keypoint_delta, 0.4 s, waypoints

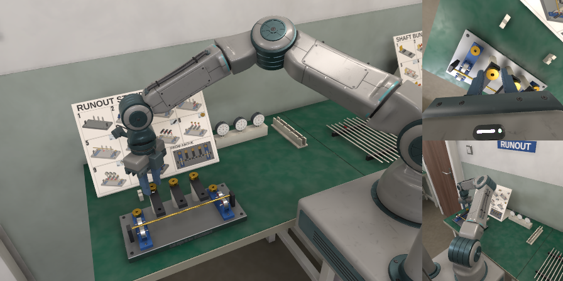R -192 548 631, 0 100 0, 48 0 88, 34. Base. Camera 668, -3 55 84, 100 6 0

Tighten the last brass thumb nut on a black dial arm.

R500500500516500530484500470 B500500500
